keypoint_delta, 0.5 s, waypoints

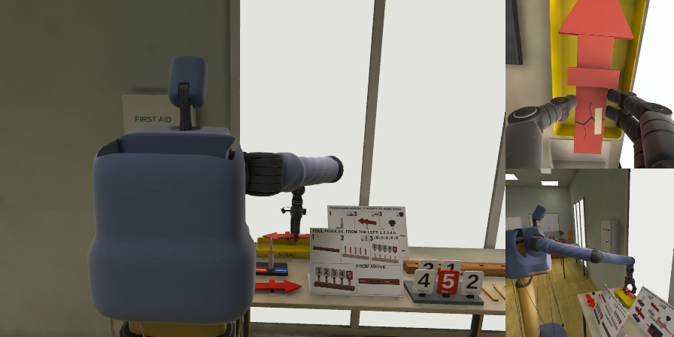R 243 938 2160, -1 100 0, 4 0 100, 43, tips 0 -31 176, 15 35 178, -15 35 178. Base. Camera 1040, 0 25 97, 100 -1 0

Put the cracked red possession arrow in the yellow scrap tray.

R499511500503501515502500488t500530488i500475492m500474493 B500500500
